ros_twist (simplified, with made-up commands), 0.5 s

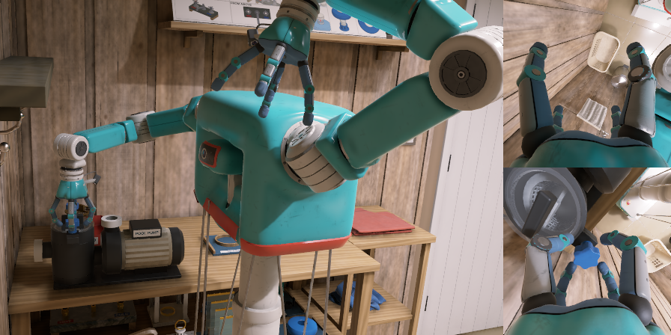R 408 -365 210, 0 0 -100, 14 99 0, 54, tips 0 -34 123, 33 0 123, 0 34 123, -33 0 123. L 176 329 633, 40 14 -91, -43 -84 -32, 126, tips 0 73 123, 73 0 123, 0 -73 123, -73 0 123. Base. Camera 485 1003 709, -39 -89 -23, -92 39 6

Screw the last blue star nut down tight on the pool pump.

right_twist: {linear: {x: 0.000, y: 0.001, z: -0.001}, angular: {x: 0.02, y: 0.00, z: 2.25}}
right_gripper: {position: 0.054}
right_thumb: {thumb_x: 0.000, thumb_y: 0.000, thumb_z: 0.000}
right_index: {index_x: 0.000, index_y: 0.000, index_z: 0.000}
right_middle: {middle_x: 0.000, middle_y: 0.000, middle_z: 0.000}
right_ring: {ring_x: 0.000, ring_y: 0.000, ring_z: 0.000}
left_twist: {linear: {x: 0.000, y: 0.000, z: 0.000}, angular: {x: 0.00, y: 0.00, z: 0.00}}
left_gripper: {position: 0.126}
left_thumb: {thumb_x: 0.000, thumb_y: 0.000, thumb_z: 0.000}
left_index: {index_x: 0.000, index_y: 0.000, index_z: 0.000}
left_middle: {middle_x: 0.000, middle_y: 0.000, middle_z: 0.000}
left_ring: {ring_x: 0.000, ring_y: 0.000, ring_z: 0.000}
cmd_vel: {linear: {x: 0.000, y: 0.000}, angular: {z: 0.000}}
